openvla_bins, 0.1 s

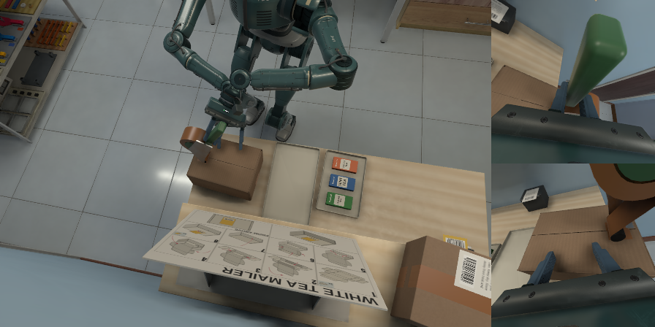R -59 -65 1210, -4 98 21, -99 -7 10, 70. L -110 -77 1029, -45 85 27, -88 -38 -28, 22. Base. Camera 1228, -7 -36 -93

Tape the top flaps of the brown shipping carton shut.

128 128 128 129 128 129 162 140 132 127 130 123 130 0 128 128 128
